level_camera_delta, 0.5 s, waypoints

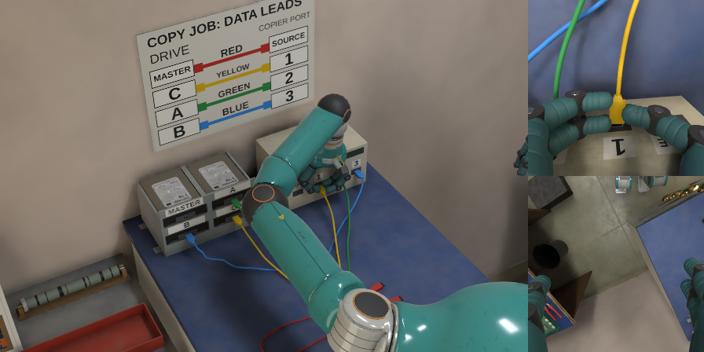R 517 965 1209, 0 100 0, -100 0 -4, 126, tips 0 -75 146, 12 74 147, -12 74 147. L 92 1248 1484, -10 99 4, -92 -8 -38, 8, tips 0 14 130, 12 -11 131, -12 -11 130. Base. Camera 1290, -2 63 78, 100 4 0

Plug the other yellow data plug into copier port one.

R500500501 L496501505506506501492t500487491i500513492m500510495
